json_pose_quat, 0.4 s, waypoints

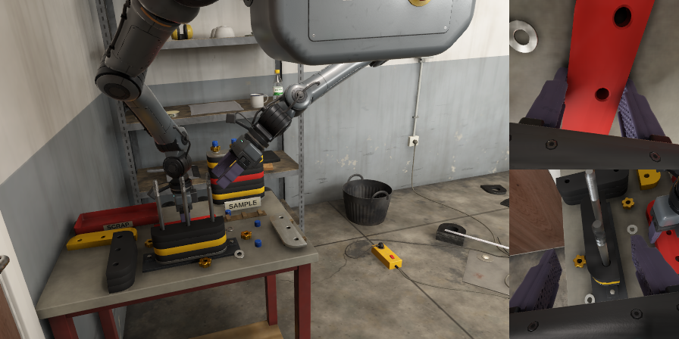R 296 208 228, -1 76 -65, 100 1 0, 76. L 456 314 15, 0 0 -100, 100 3 0, 53. Base. Camera -571 305 573, 91 -20 -36, -24 -97 -5
{"right": {"position": [0.296, 0.208, 0.228], "rotation": [0.297, -0.639, -0.646, -0.294], "gripper": 0.076}, "left": {"position": [0.456, 0.314, 0.015], "rotation": [0.000, -0.695, -0.719, 0.001], "gripper": 0.053}, "base": [0.000, 0.000, 0.000]}

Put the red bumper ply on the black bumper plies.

{"right": {"position": [0.295, 0.208, 0.227]}, "left": {"position": [0.453, 0.314, 0.047], "rotation": [0.000, -0.696, -0.718, 0.000], "gripper": 0.043}}
